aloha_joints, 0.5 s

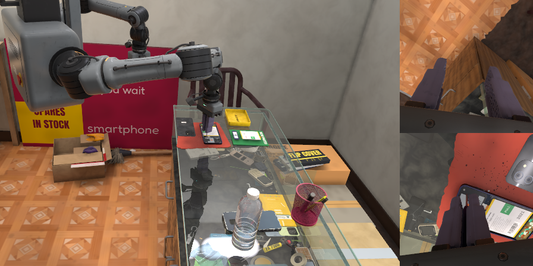R joints 111 41 -119 97 -74 13 139, 513 -272 1031, 0 0 -100, -9 100 0, 9. L joints 107 46 -106 107 -84 10 60, 472 251 1061, 0 0 -100, 100 0 0, 50. Torso joints 461. Base. Camera -260 -1246 1723, 52 69 -50, 82 -56 9
[1.872, 0.802, -1.842, 1.870, -1.462, 0.182, 1.052, 0.53, 1.936, 0.724, -2.077, 1.701, -1.284, 0.234, 2.423, 0.10, 0.461, 0.000, 0.000, 0.000]

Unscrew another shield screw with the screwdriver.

[1.870, 0.802, -1.843, 1.870, -1.461, 0.181, 1.052, 0.53, 1.897, 0.738, -2.053, 1.694, -1.289, 0.205, 2.788, 0.00, 0.462, 0.000, 0.000, 0.000]
